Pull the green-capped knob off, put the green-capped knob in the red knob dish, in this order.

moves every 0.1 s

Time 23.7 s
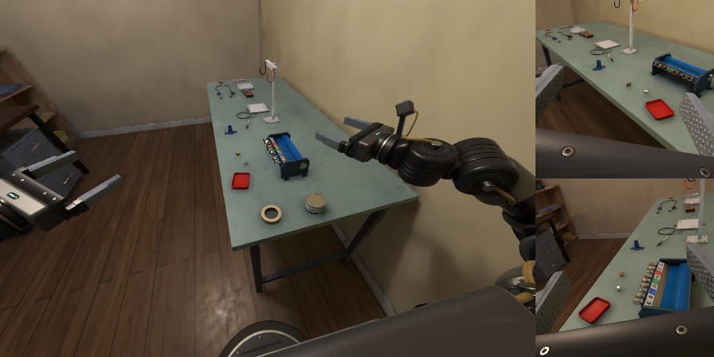C544 R544558359439507579579496562110e643578288 L410560320538507592589523462110e342564208

R500500500500500500460
R497505504499500498460
R493513510497501494460
R486524519495502490460
R480533526494503486465
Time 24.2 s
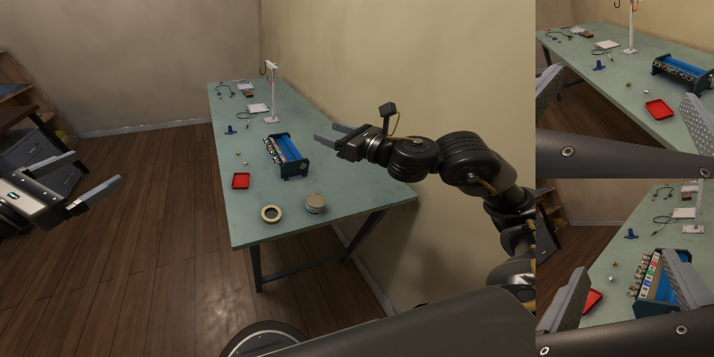C544 R539565364441517579579491561061e638580295 L410560320538507592589524462110e342564208

R475539531494504484500
R473539532495505483500
R472538531496505483500
R472536531497506484500
R470535532498508484500
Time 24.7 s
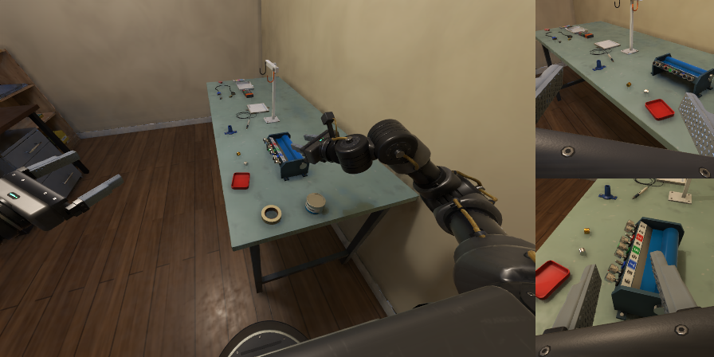C544 R525584381456537582579472555048e615585317 L410560320538507592589523462110e342564208

R469533532499509484500
R468531532500509484500
R468530530501510484500
R468527528501511483500
R470523525501511483500
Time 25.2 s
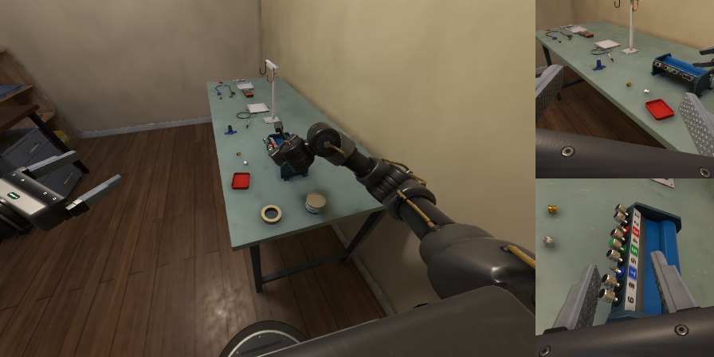C544 R508599396483546587576449541048e585587330 L410560320538507592589523462110e342564208

R473521522500511484500
R476519520500512484500
R480517517500512484500
R483516514500512484500
R487516511499512485500
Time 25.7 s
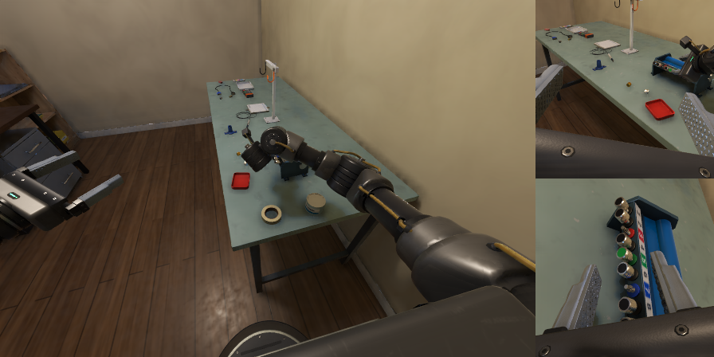C544 R498607405512546588566430528048e557583335 L410560320538507592589523462110e342564208

R491515509499512485500
R496514508499512485500
R499513506500512485500
R501510504500512486500
R503507503500510488500
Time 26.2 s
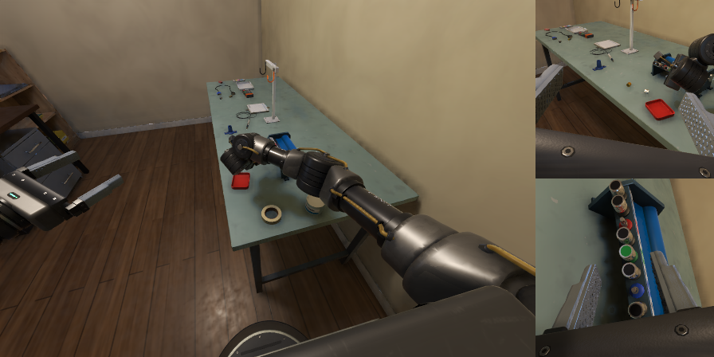C544 R495614409544539581548413516048e534577332 L410560320538507592589523462110e342564208

R504504502500508491500
R504502501501506493500
R503501500501503496500
hold
hold
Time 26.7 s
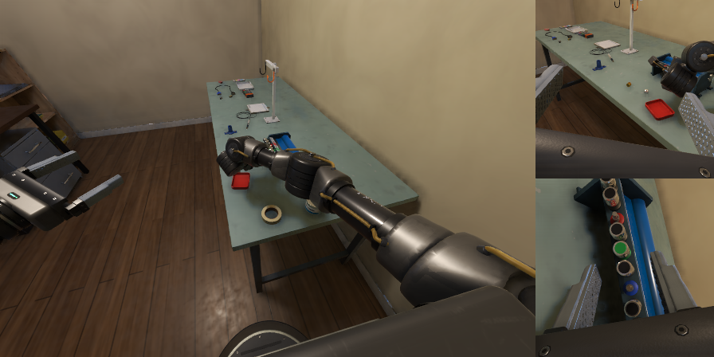C544 R496614410552533578541409511048e525575329 L410560320538507592589523462110e342564208

hold
R503503504499500500500
R505505509
R509507514
R511509518
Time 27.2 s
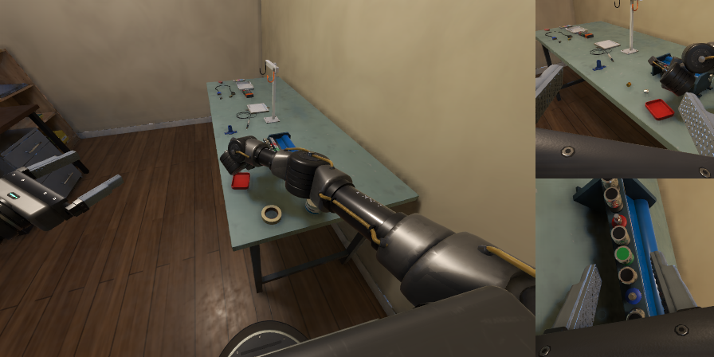C544 R499617414553534578540409512048e525574329 L410560320538507592589523462110e342564208

R513510519
R511508517
R508506512
R505504508500499500500
R502502504
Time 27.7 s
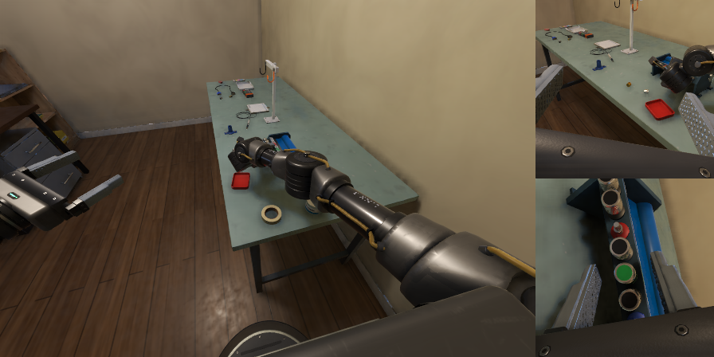C544 R503620420552534578540409512048e524574329 L410560320538507592589523462110e342564208

hold
R500500500
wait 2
R500500500500500500460
R500500500500500500460
R500500500500500500460
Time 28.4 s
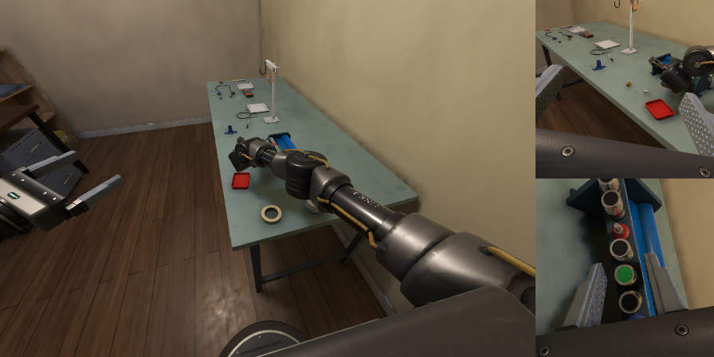C544 R504620421552534578540409512037e524574329 L410560320538507592589523462110e342564208

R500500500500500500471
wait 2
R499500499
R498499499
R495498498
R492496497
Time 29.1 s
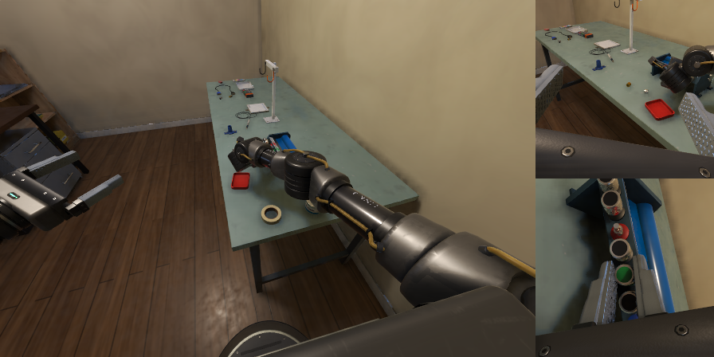C544 R503620421553534578540409512017e523574328 L410560320538507592589524462110e342564208

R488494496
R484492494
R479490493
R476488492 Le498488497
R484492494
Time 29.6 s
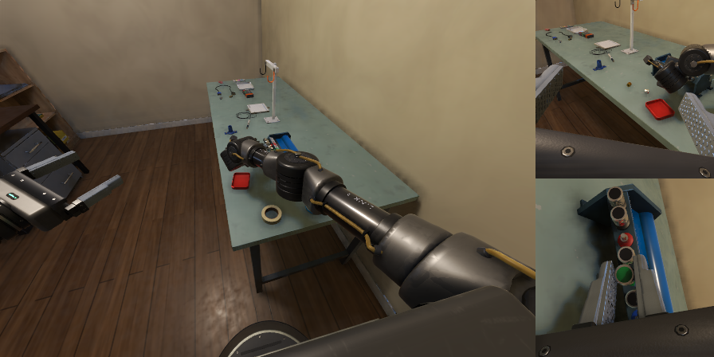C544 R496617419552534578540409513017e518573327 L410560320538507592589523462110e342562208

R497497499 L501500501e501508502
hold
Le499494500
R500499500
Le501500501
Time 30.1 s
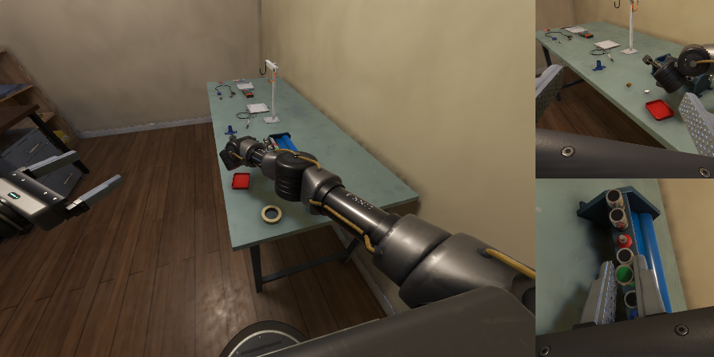C544 R496617419552534578540409512017e517572326 L410560320538507592589524462110e342561208

R499500499 Le501512500
hold
hold
hold
R497500499500500503500
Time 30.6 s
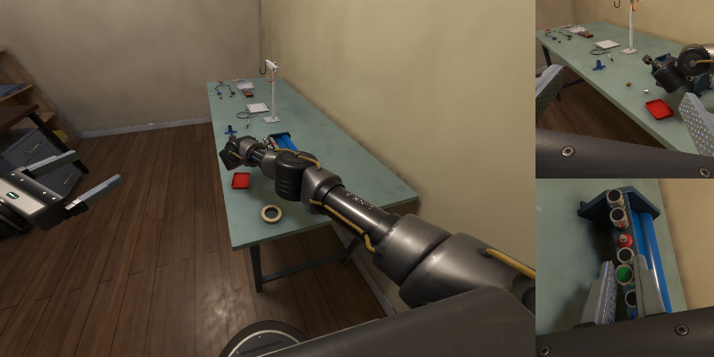C544 R496616419552534578541409512017e517572326 L410560320538507592589523462110e342563208

R494500497500500508500
R490500494500500513500
R487502490500501516500
R484504486500501518500
R483506483501500519500
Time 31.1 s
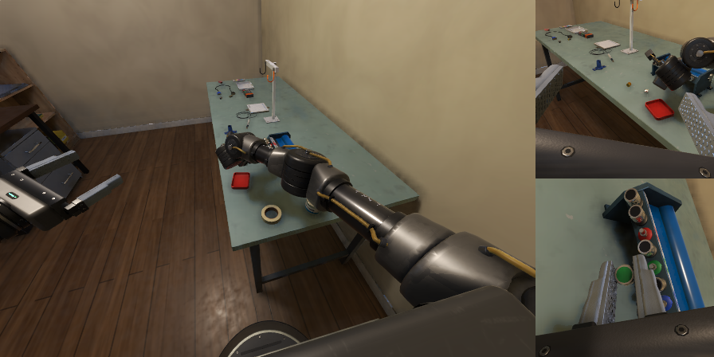C544 R490617414544545578560421512017e522572329 L410560320538507592589523462110e342563208

R482508480502500519500
R482509478502501519500
R482509477502501519500
R483508476502501519500
R484509475502501519500
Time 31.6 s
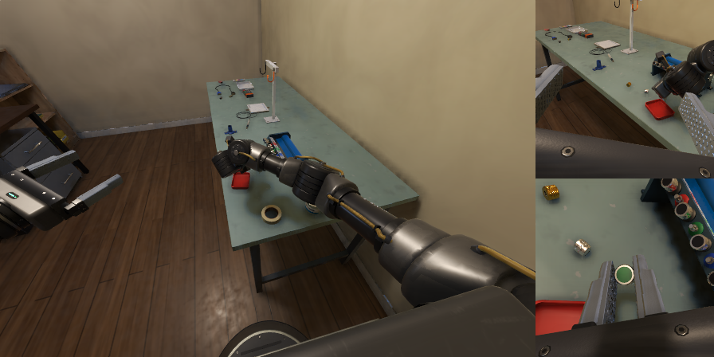C544 R480621402525555580585449509017e532582330 L410560320538507592589523462110e342563208

R484508475502501519500
R485508475502500519500
R485507475502500519500
R488505478501501518500
R489504480501501518500
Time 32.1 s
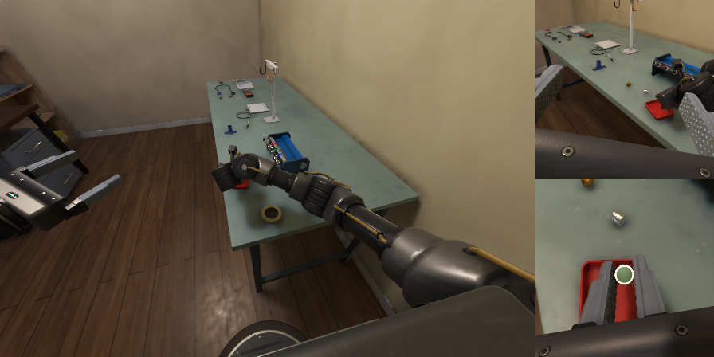C544 R472625389507558581598480506017e539594327 L410560320538507592589523462110e342563208

R492502486501501516500
R494501490501501514500
R497500495500500510500
R498500498500500507500
R499499499
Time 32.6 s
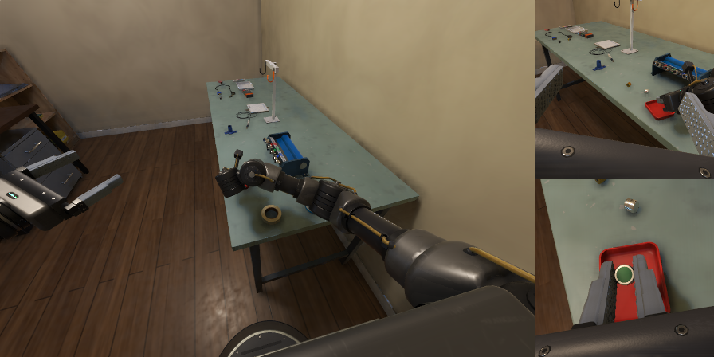C544 R470625386496558582600500505017e545597327 L410560320538507592589523462110e342563208

hold
hold
hold
R501505502
R501510504
R502516506
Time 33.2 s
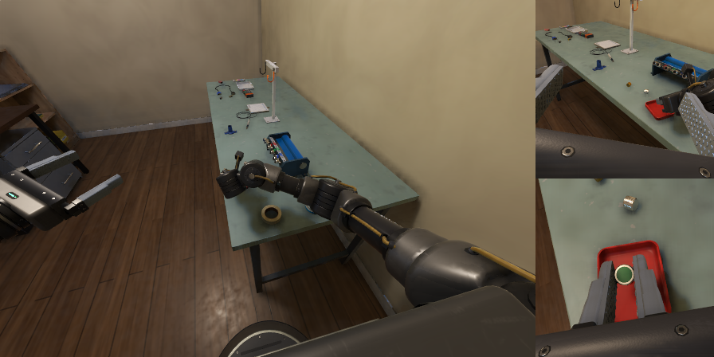C544 R470628387496557582600500505017e545597327 L410560320538507592589523462110e342563208

R501519506
R501518505501499501500
R500514503
R501510501
R500506500
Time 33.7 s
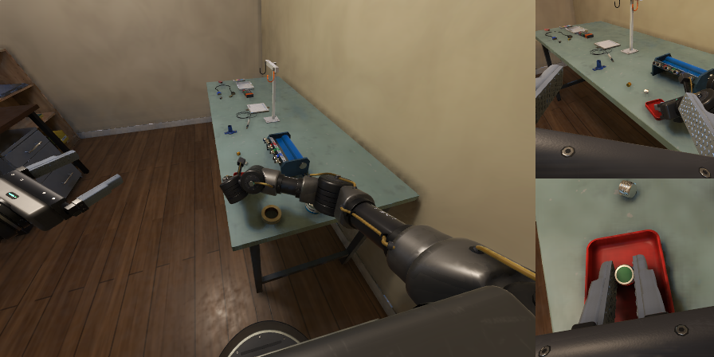C544 R471636388495557582600500506017e547594329 L410560320538507592589523462110e342563208

R501503500
R500501500
hold
R500500500
hold
R500500500500500500514
hold
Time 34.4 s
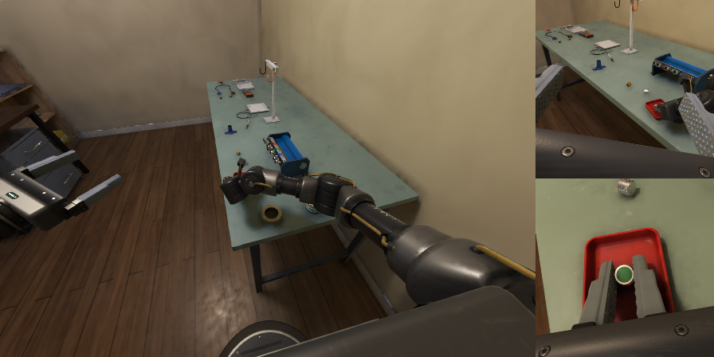C544 R471636389495557582600500506019e547594329 L410560320538507592589523462110e342563208

hold
hold
R500497499
R500492497
R501483492
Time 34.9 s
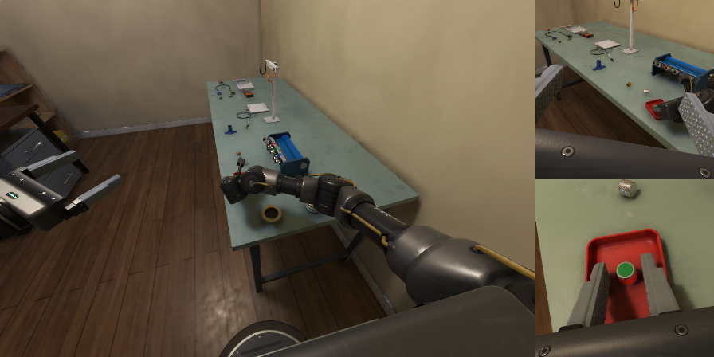C544 R471635388495557582600500506031e547594329 L410560320538507592589523462110e342563208

R501474488
R501468484
R500464481
R501463480e490523483
R501464481e487520483
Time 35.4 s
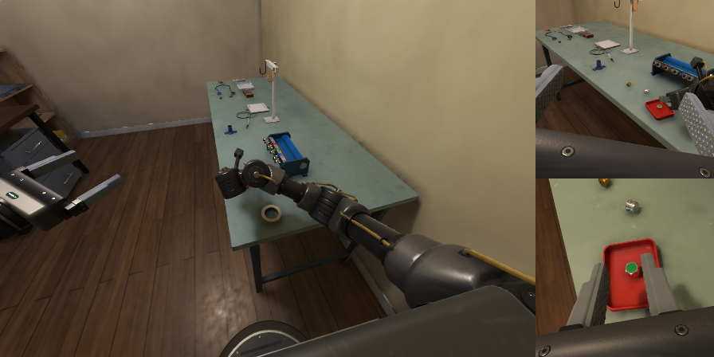C544 R471618380495557582600501506031e545603323 L410560320538507592589523462110e342563208

R501471484e486514486
R501479488e488509490
R501487492e493505494
Re497502498
hold
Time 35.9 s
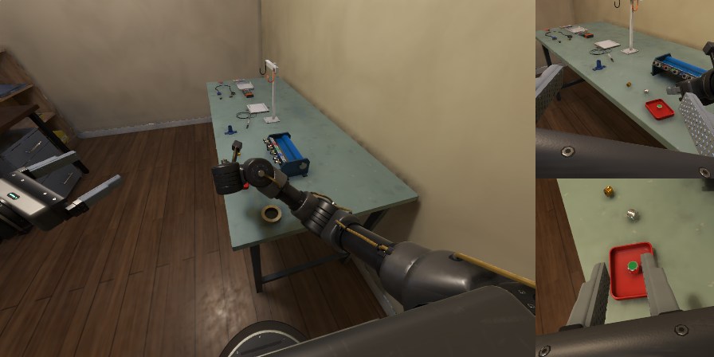C544 R472609374495557582600500506031e540609318 L410560320538507592589523462110e342563208

hold
hold
hold
hold
hold
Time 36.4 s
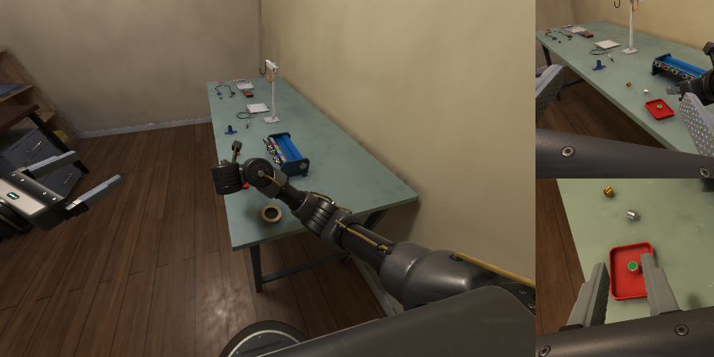C544 R472609374495557582600500506031e540608318 L410560320538507592589523462110e342563208

hold
hold
hold
hold
hold
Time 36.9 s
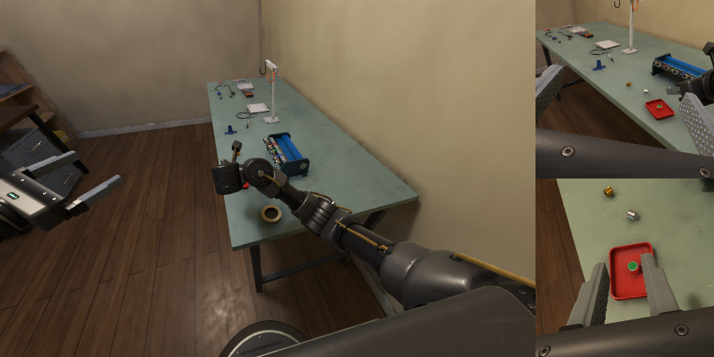C544 R472609374495557582600500506031e540608318 L410560320538507592589523462110e342563208

done
